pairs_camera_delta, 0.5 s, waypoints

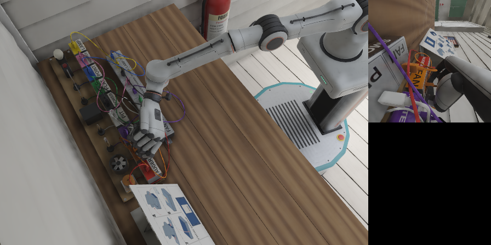R -182 104 1126, -66 71 25, 52 67 -53, 0, tips 21 52 153, 26 81 158, 9 65 88, -14 62 79, -32 59 72. Base. Camera 1119, 0 -46 -89

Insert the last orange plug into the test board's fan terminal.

position x=+1 y=-3 z=-1 rotation rx=+0.4 ry=-0.2 rz=+0.0 grip=+11 thumb thumb_x=+1 thumb_y=-11 thumb_z=+0 index index_x=-2 index_y=+11 index_z=-1 middle middle_x=+0 middle_y=-2 middle_z=+6 ring ring_x=+0 ring_y=-2 ring_z=+5 little little_x=+1 little_y=-2 little_z=+4 | base forward=+0 left=-1 turn_left=+0.0
